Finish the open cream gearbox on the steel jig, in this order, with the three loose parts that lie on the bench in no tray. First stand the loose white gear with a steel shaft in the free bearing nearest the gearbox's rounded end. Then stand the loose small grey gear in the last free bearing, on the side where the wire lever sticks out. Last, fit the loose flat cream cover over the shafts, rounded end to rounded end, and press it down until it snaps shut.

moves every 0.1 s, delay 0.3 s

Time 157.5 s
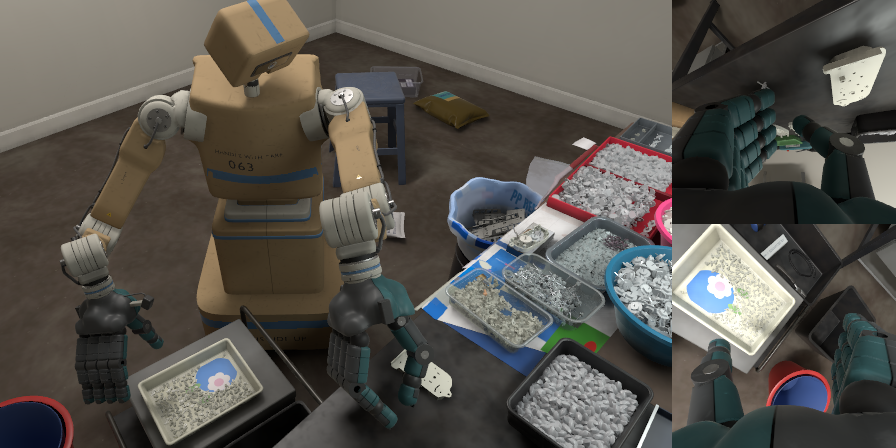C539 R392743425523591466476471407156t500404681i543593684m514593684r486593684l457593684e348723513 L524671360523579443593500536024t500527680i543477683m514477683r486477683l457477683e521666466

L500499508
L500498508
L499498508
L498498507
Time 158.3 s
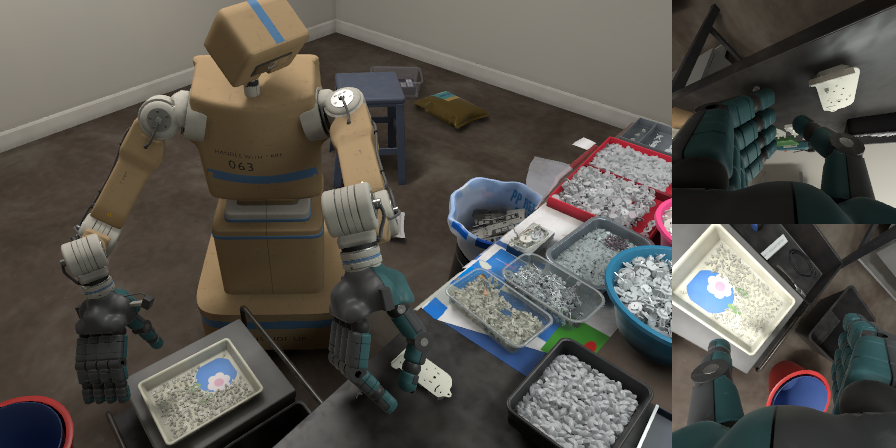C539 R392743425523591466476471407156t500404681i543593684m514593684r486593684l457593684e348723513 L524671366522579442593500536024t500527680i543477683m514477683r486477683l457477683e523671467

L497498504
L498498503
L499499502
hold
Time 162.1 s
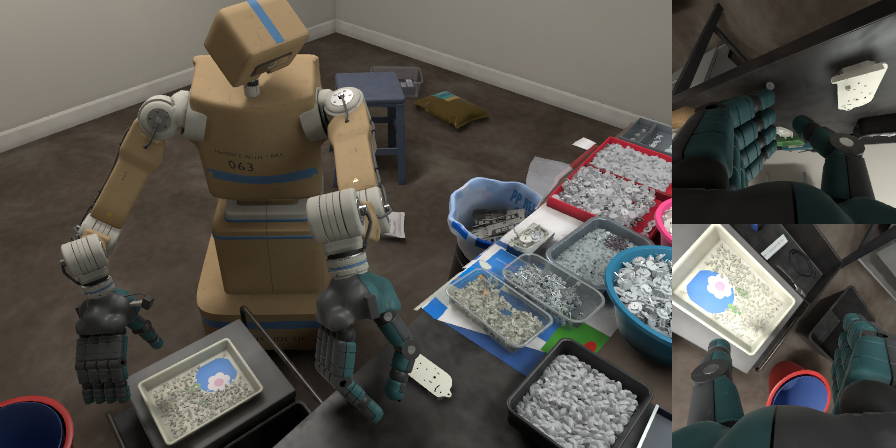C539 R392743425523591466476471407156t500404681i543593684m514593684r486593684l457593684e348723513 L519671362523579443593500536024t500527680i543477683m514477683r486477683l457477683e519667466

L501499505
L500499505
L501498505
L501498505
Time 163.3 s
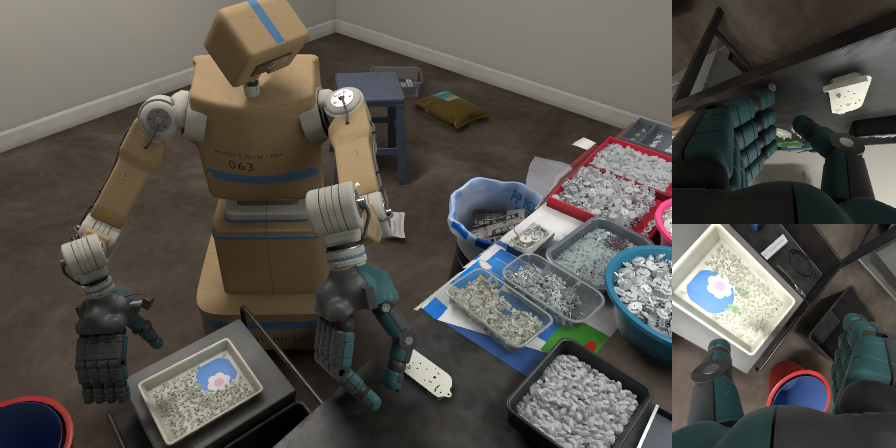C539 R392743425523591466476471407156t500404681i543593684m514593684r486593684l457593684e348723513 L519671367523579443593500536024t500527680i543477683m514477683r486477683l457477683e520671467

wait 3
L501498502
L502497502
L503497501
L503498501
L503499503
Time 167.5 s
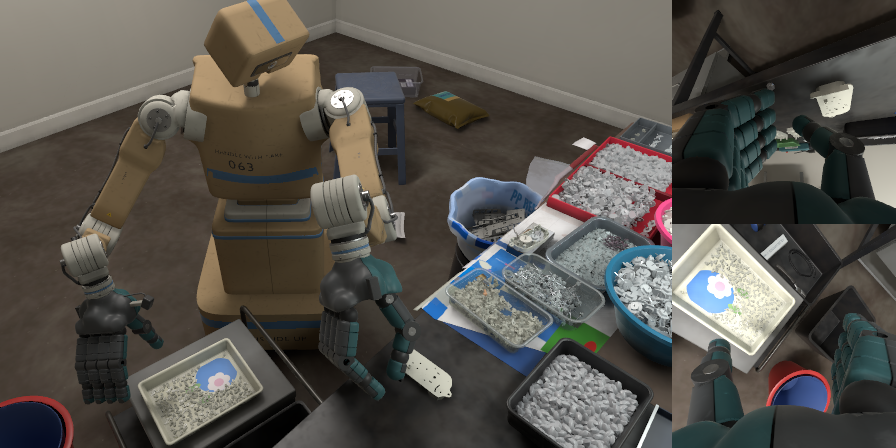C539 R392743425523591466476471407156t500404681i543593684m514593684r486593684l457593684e348723513 L520671371523579443593500536024t500527680i543477683m514477683r486477683l457477683e523675468

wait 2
L500491500t500496500i500504500m500505500r500505500l500505500
L500485499
L499484502499502501500i500505500
L497489507499505503500t500496500m500503500r500503500l500503500
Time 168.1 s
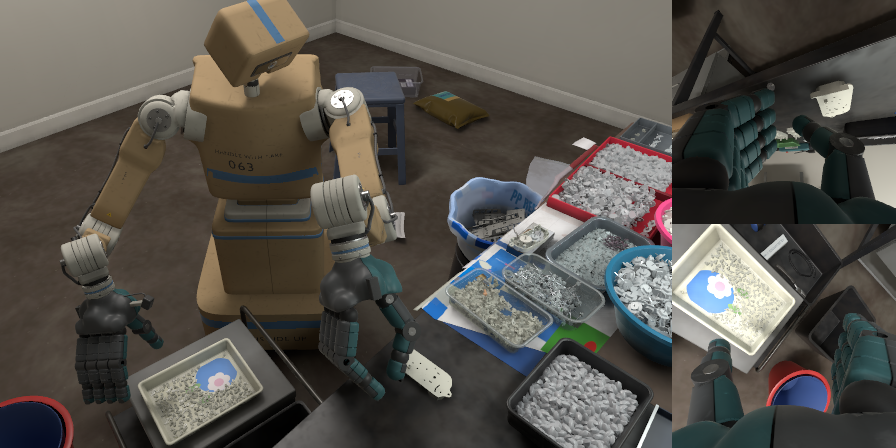C539 R392743425523591466476471407156t500404681i543593684m514593684r486593684l457593684e349723513 L520671371523579443593500536024t500527680i543477683m514477683r486477683l457477683e523675468

L495496512498508504500t500499500i500501500m500501500r500501500l500501500
L494502516497510505500t500494498i500503499m500503499r500503499l500503499
L492505517497512506500t500501500i500499500m500499500r500499500l500499500
L492505517498512506500t500495498i500502499m500502499r500502499l500502499
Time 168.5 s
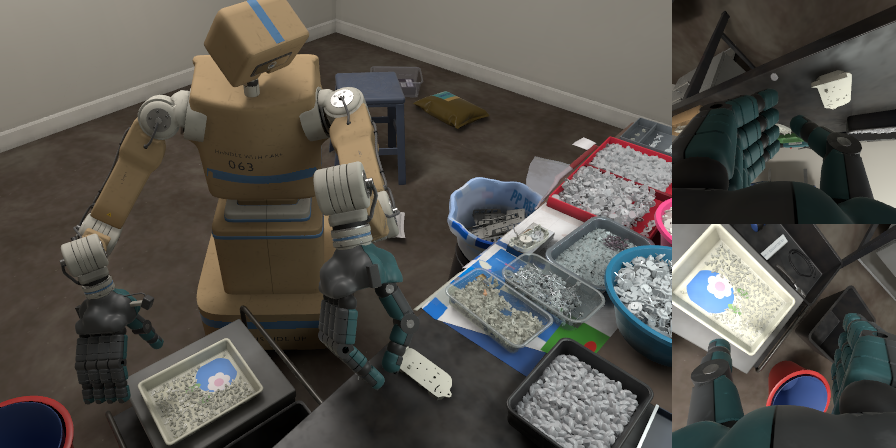C539 R392743425523591466476471407156t500404681i543593684m514593684r486593684l457593684e349723513 L519666372519579441594502533015t500523680i543482683m514482683r486482683l457482683e523671468

L492504517498511506500t500490497i500504499m500504499r500504499l500504499
L494504514499510505500t500486495i500506498m500506498r500506498l500506498
L497502509500506503500i500505498m500505498r500505498l500505498
L499500503500502502500t500506503i500497501m500497501r500497501l500497501
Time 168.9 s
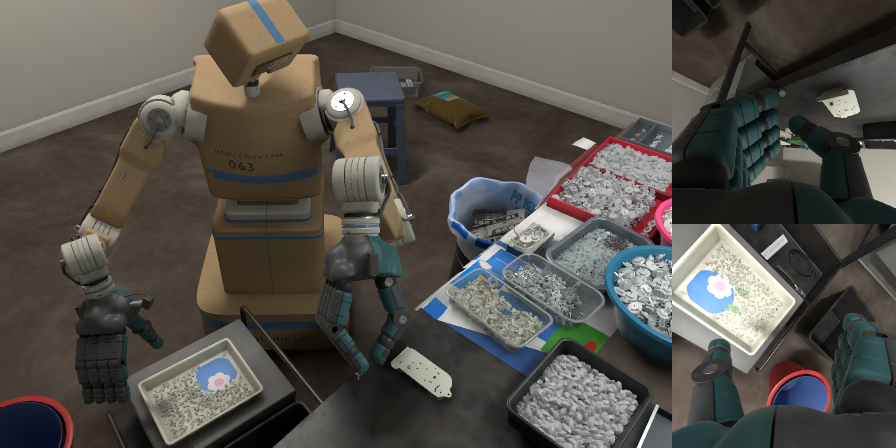C539 R392743425523591466476471407156t500404681i543593684m514593684r486593684l457593684e348723513 L515668379501577436598511515011t500520679i543483683m514483683r486483683l457483683e532679471

L500499501i500495502m500495502r500495502l500495502
hold
hold
hold
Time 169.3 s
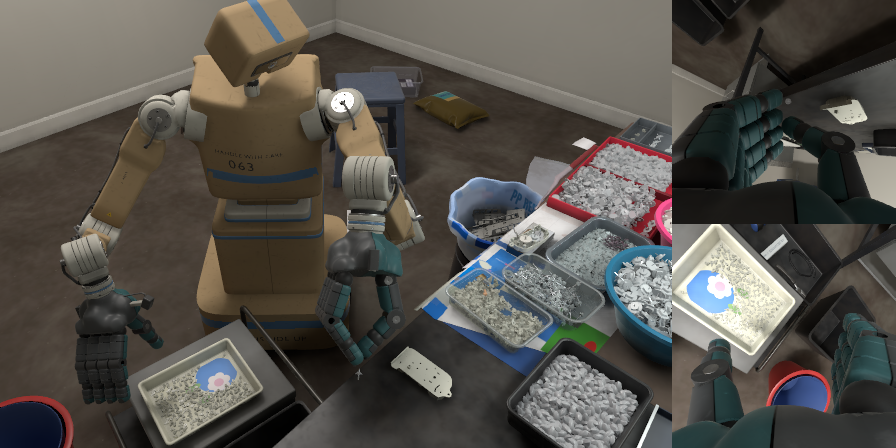C539 R392743425523591466476471407156t500404681i543593684m514593684r486593684l457593684e348723513 L513670382493576435599515507001t500513677i543486682m514486682r486486682l457486682e538683474

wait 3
L501504501
L501511501
L502514500
L501511500
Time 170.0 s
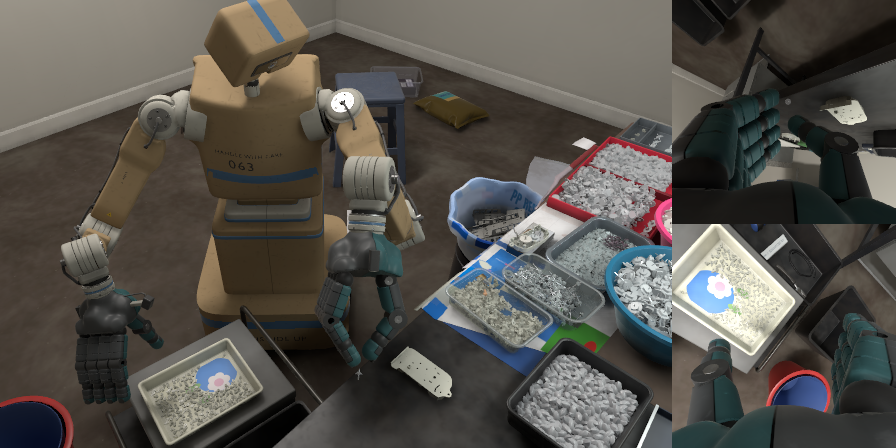C539 R392743425523591466476471407156t500404681i543593684m514593684r486593684l457593684e349723513 L513670382493576435599515507011t500520680i543483683m514483683r486483683l457483683e538683474

L501506501
hold
hold
hold
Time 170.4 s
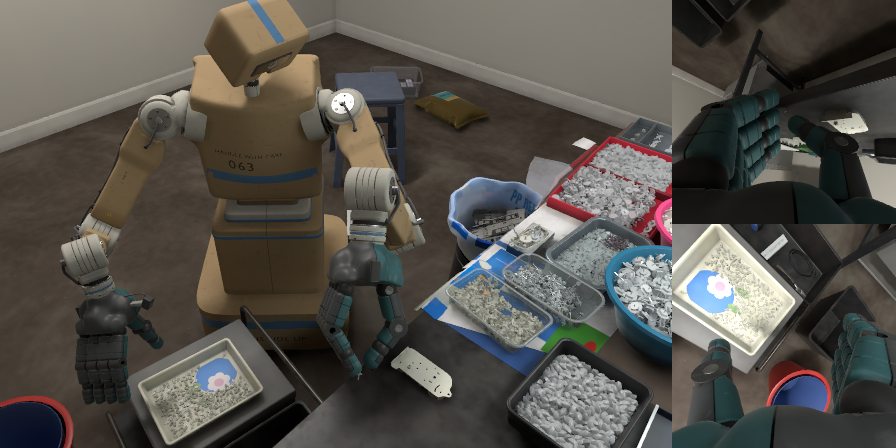C539 R392743425523591466476471407156t500404681i543593684m514593684r486593684l457593684e349723513 L514675382493576435599515507011t500520680i543483683m514483683r486483683l457483683e539687475

hold
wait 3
L501499500501496506500t500499500i500501500m500501500r500501500l500501500
L501501499501493511500t500496500i500504500m500504500r500504500l500504500
L501500500501495508500
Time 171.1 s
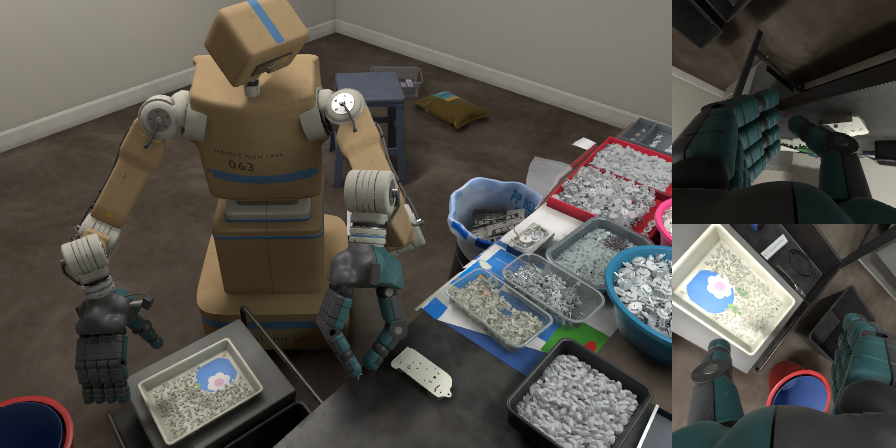C539 R392743425523591466476471407156t500404681i543593684m514593684r486593684l457593684e349723513 L514676382493576435599515507011t500520680i543483683m514483683r486483683l457483683e539687475

Lt500496500i500504500m500504500r500504500l500504500
L500498501500500501500t500496500i500504500m500504500r500504500l500504500
Lt500496500i500504500m500504500r500504500l500504500
Lt500496500i500504500m500504500r500504500l500504500
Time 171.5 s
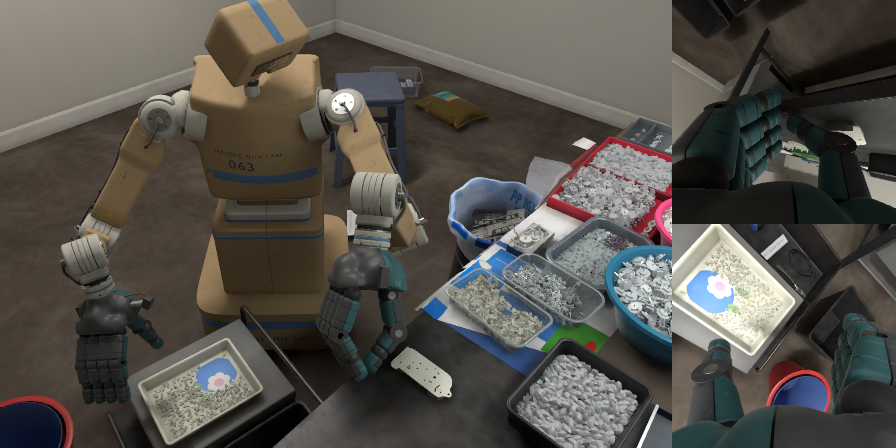C539 R392743425523591466476471407156t500404681i543593684m514593684r486593684l457593684e349723513 L514677381490576436596525515005t500517680i543486683m514486683r486486683l457486683e540687476

Lt500496500i500504500m500504500r500504500l500504500
L501500501t500497499i500501500m500501500r500501500l500501500
L501501501t500491497i500503499m500503499r500503499l500503499
L501501501t500485493i500506497m500506497r500506497l500506497
L500501501t500485492i500507497m500507497r500507497l500507497
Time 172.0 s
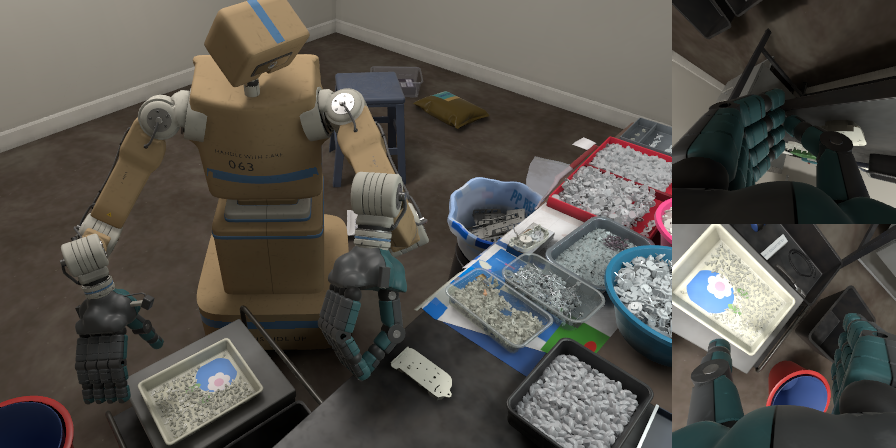C539 R392743425523591466476471407156t500404681i543593684m514593684r486593684l457593684e349723513 L514677381489576436596526514000t500513680i543491683m514491683r486491683l457491683e541687476

L500501501t500491496i500504499m500504499r500504499l500504499
Li500503499m500503499l500503499
L500500501t500495498i500502499m500502499r500502499l500502499
L501501501t500493497i500504499m500504499r500504499l500504499
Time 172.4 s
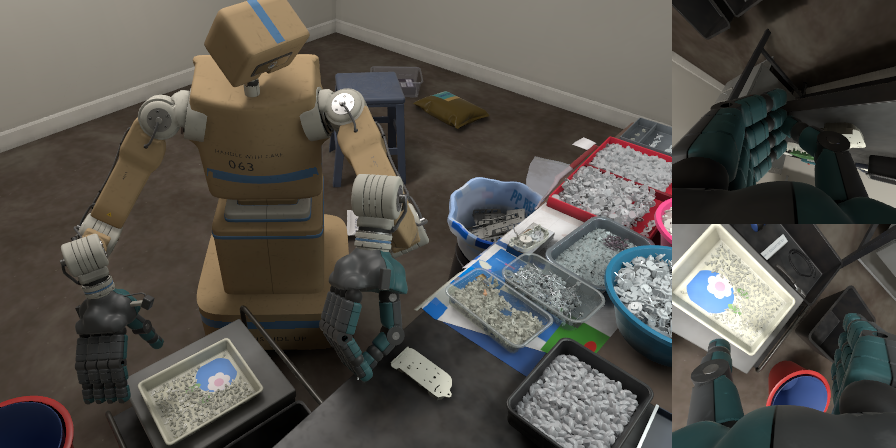C539 R392743425523591466476471407156t500404681i543593684m514593684r486593684l457593684e349723513 L514678381489576436596526514000t500507678i543494682m514494682r486494682l457494682e541688476

Lt500491496i500504498m500504498r500504498l500504498
Lt500490495i500505498m500505498r500505498l500505498
Lt500488494i500506497m500506497r500506497l500506497
hold
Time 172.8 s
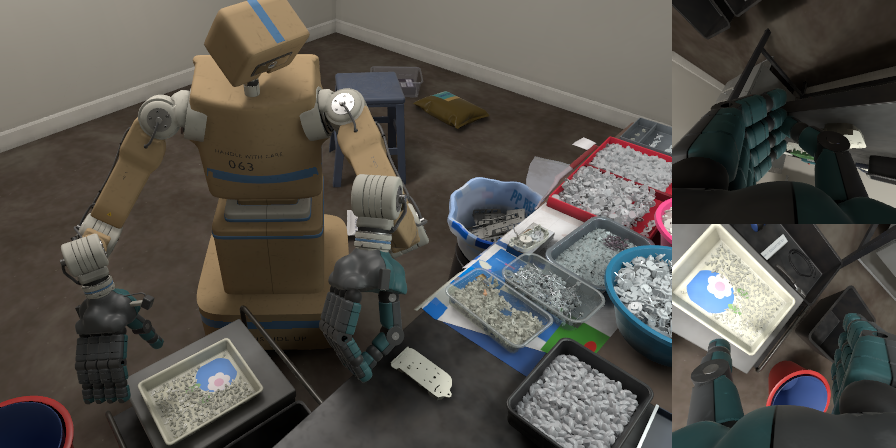C539 R392743425523591466476471407156t500404681i543593684m514593684r486593684l457593684e349723513 L514678381489576436596526514000t500507678i543493683m514493683r486493683l457493683e541688477

hold
Lt500492497i500504499m500504499r500504499l500504499
Lt500498499i500502499m500501499r500501499l500502499
Lt500504501i500500501m500499500r500499500l500500501
Lm500499500r500499500
Lt500499499i500503499m500501499r500501499l500503499
L501500501t500492496i500506498m500504498r500504498l500506498
L501499501t500489494i500507497m500505497r500505497l500507497
L501498501
Lt500494497i500504498m500502498r500502498l500504498
L500497502t500500499i500502500m500499500r500499500l500502500
Lt500505502i500500501m500497501r500497501l500500501
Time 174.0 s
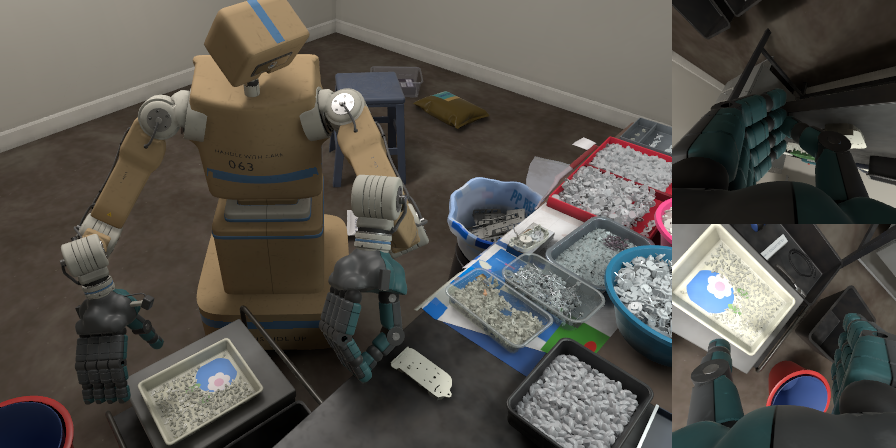C539 R392743425523591466476471407156t500404681i543593684m514593684r486593684l457593684e349724513 L514678381489576436596526514000t500508677i543493683m514493683r486493683l457493683e541688476

Lt500505502m500497501r500497501
hold
Li500501500l500501500
Lt500504501i500499500m500496500r500496500l500499500
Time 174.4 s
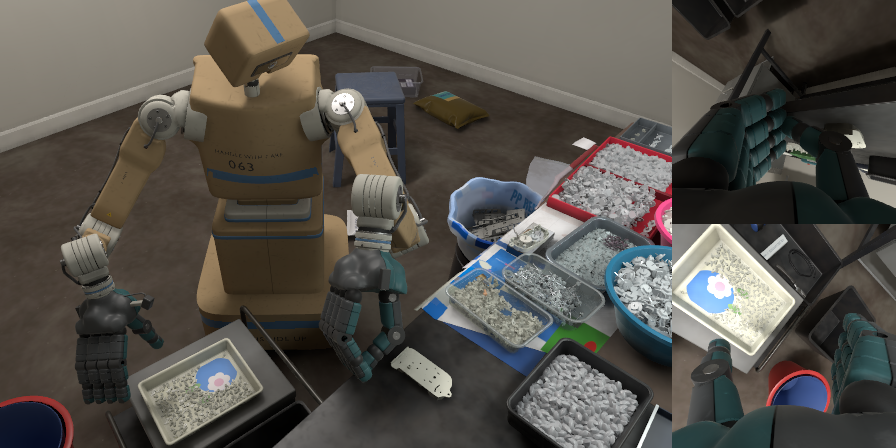C539 R392743425523591466476471407156t500404681i543593684m514593684r486593684l457593684e349723513 L514678381489576436596526514000t500509677i543492683m514492683r486492683l457492683e541688476

Lt500508501i500495500m500492500r500492500l500495500
Lt500511502i500492500m500490500r500490500l500492500
hold
Lt500510502
Lt500508502i500499500m500498500r500498500l500499500
